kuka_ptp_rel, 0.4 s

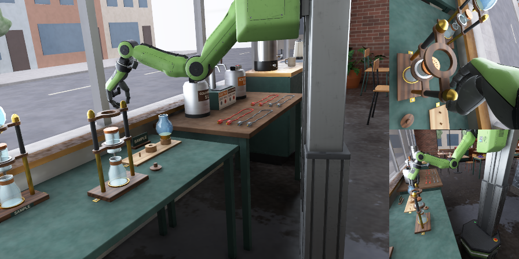R joints 37 2 75 -86 -35, 638 -200 345, -9 -37 -93, 86 43 -26, 24, tips 15 28 124, 23 73 126, 6 62 125, -10 41 65. Torso joints 884. Base. Camera 3 1015 595, 26 -93 -28, -97 -25 -7

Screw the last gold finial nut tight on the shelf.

PTP_REL {A1 0.27, A2 0.26, A3 -0.52, A4 0.22, A5 4.78}
GRIP(4.6)
SET_thumb({thumb_x 2.0, thumb_y 16.4, thumb_z -9.1})
SET_index({index_x -0.5, index_y -9.2, index_z -3.0})
SET_middle({middle_x -0.9, middle_y -8.2, middle_z -4.2})
SET_ring({ring_x 0.0, ring_y 0.1, ring_z -2.8})
